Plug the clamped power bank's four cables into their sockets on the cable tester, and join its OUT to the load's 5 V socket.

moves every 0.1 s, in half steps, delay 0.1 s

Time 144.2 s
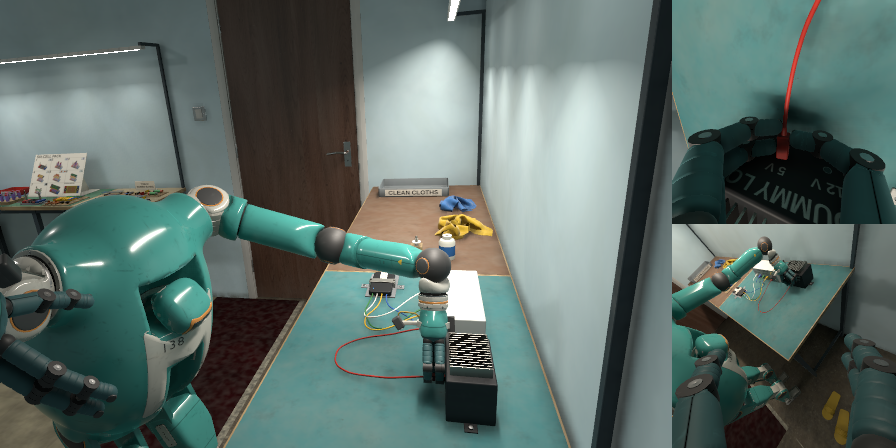C518 R428562356555561557546535418126t500425646i512574647m488574647e344580328 L540646437493594466520534592012t500515629i512488630m488485630e493597511

Lt500503500i500496500m500498500
Lt500499500
Lt500499500i500501500
Lt500499500i500501500
L500498502
L499496502
L497486505
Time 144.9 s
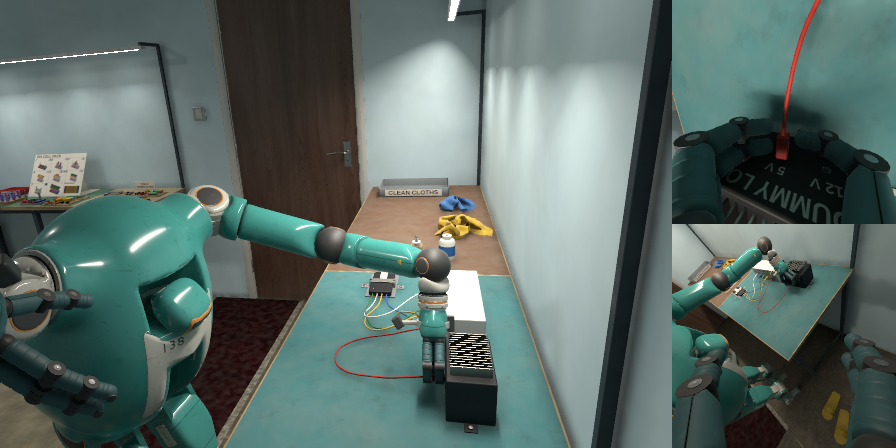C518 R428562356555561557546535418126t500425646i512574647m488574647e344580328 L540646437493594466520534592020t500519629i512482630m488482631e493597511

L497464513
L491442521501500498500
L475428523506498490500
L458424529512500481500
L442426541516508473500
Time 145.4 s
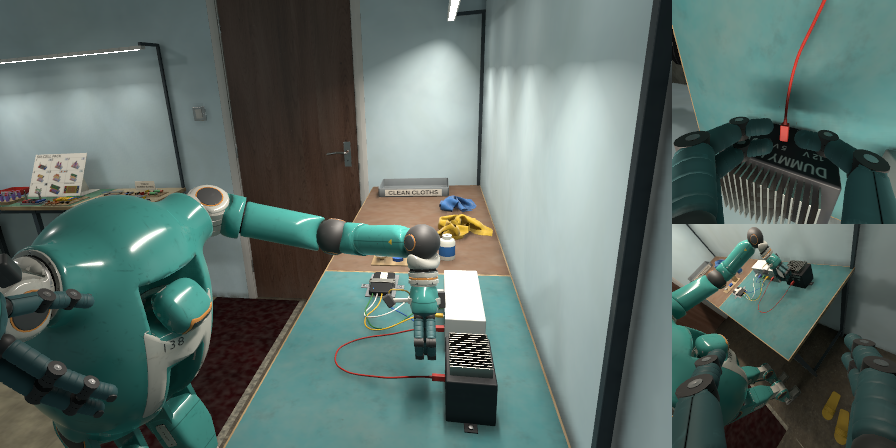C518 R428562356555561557546535418126t500425646i512574647m488574647e344580328 L536633441499595469521531593020t500519629i512482630m488482631e494593517

L433434556518514471500
L435440570516520473500
L439446577515522476500
L444452575515524478500
L449456570514522482500
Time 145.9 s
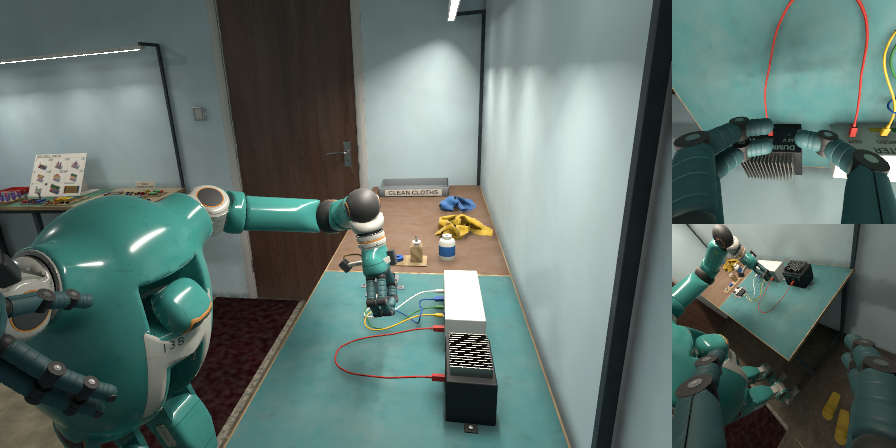C518 R428562356555561557546535418126t500425646i512574647m488574647e344580328 L518615461522596482543507590020t500519629i512482630m488482631e492584541

L457464560511518485500
L467470549509516487500e483462549
L474478537508512490500e485458541
L481484525507508494500e490470527
L491492513
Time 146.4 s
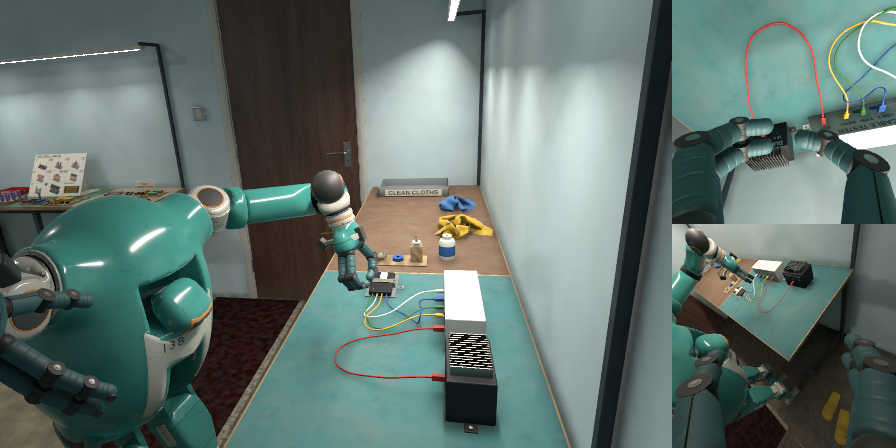C518 R427562356555561557546535418126t500425646i512574647m488574647e344580328 L510607473531594486554495584020t500519629i512482630m488482631e488576552

L499498502500502500500
hold
hold
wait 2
L502500500
hold
